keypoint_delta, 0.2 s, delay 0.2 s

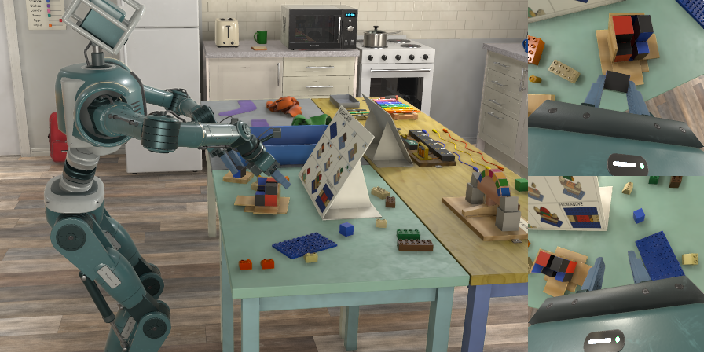R 58 637 1814, 61 74 27, 39 1 -92, 42. L -83 692 2094, 56 78 -27, -44 0 -90, 38. Base. Camera 797, 0 32 95, 100 -1 0

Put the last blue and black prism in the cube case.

R500500500 L513489426532499540498499539 B500500500
